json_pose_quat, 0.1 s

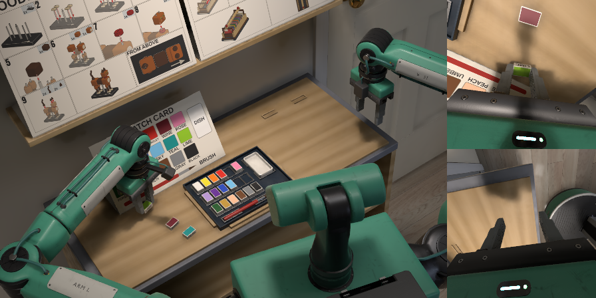R 587 -359 120, -1 0 -100, -97 -26 1, 60. L 577 256 46, 0 0 -100, -60 80 0, 29. Base. Camera -605 333 1331, 70 -17 -70, -32 -95 -8
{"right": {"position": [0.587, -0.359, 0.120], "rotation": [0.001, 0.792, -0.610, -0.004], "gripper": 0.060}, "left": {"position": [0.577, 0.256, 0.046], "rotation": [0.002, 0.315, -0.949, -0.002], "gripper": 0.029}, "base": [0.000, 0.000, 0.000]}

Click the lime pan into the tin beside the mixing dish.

{"left": {"position": [0.578, 0.225, 0.049], "rotation": [0.002, 0.386, -0.923, -0.002], "gripper": 0.018}}
